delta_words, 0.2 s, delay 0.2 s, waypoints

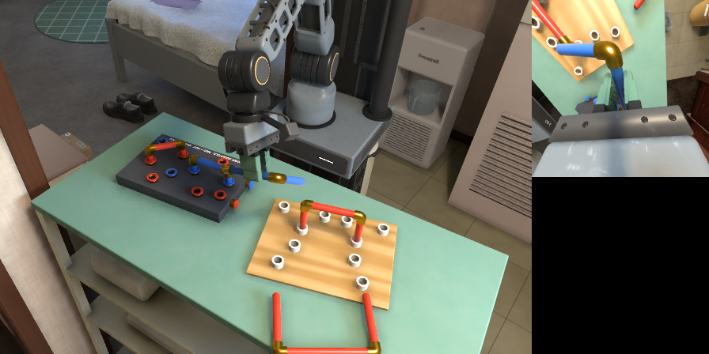R -3 563 654, 12 93 -33, -60 -20 -77, 14. Base. Camera 1623, 2 66 75, 100 -3 0

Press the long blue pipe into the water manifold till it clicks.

R left 42 up 13 away 42 tipnear 12 cw 8 tipleft 6 close 14 B501500500
